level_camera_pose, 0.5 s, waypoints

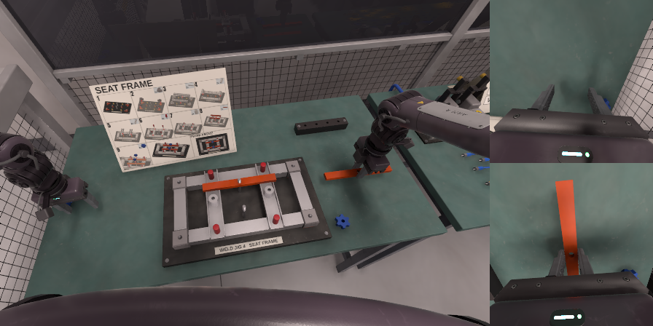R 379 672 422, 0 100 0, 15 0 -99, 24. L -491 665 292, 0 100 0, -97 0 -24, 66. Base. Head 3 56. Camera 710, 0 83 56, 100 0 0
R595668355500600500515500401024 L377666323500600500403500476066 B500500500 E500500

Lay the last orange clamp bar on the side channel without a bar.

R588661353500600500515500401000
